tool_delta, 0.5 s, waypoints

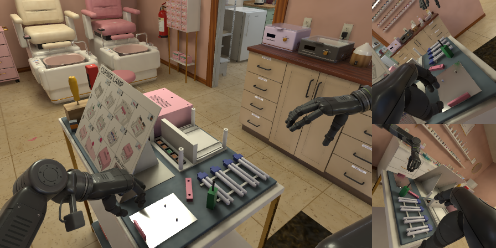R 346 372 557, -42 91 0, -91 -42 1, 96, tips 15 -12 123, 21 106 124, 4 106 125, -13 107 122, -28 104 102. L -125 489 404, 22 96 16, -77 28 -58, 25, tips 15 -27 124, 24 -67 125, 6 -67 126, -10 -40 66, -21 -39 60. Base. Camera 577, 1 53 85, 100 -2 0

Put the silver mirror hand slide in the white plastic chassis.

R500500500t500500500i500500500r500500500l500500500 L524512548500500501501t500500500i500500500m500500500r500500500l500500500
